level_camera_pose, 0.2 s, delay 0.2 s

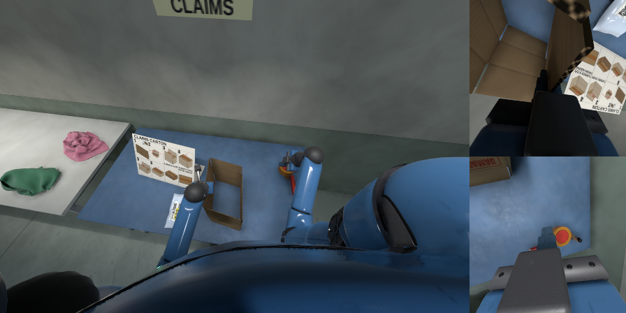R 249 703 422, -26 90 36, 12 -34 93, 0. L -139 733 324, 1 85 53, -100 1 2, 7. Base. Head -12 56. Camera 980, 0 83 56, 100 0 0
R562676356474590536512466593000 L465683331501585553400501502007 B500500500 E500500

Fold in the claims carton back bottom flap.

R562676355 L465683331501585553400501502047
